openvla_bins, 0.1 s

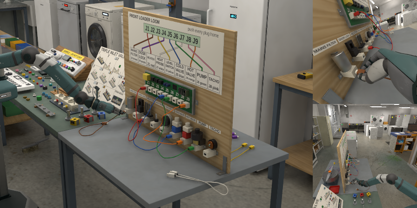R -195 45 2653, 73 30 61, 55 26 -79, 6, tips 16 32 124, 16 60 126, 7 45 63. Base. Camera 995, -1 -94 -33

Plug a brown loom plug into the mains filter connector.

128 127 128 134 134 119 0 128 128 128 128 128 128 128 128 128 128 128 128
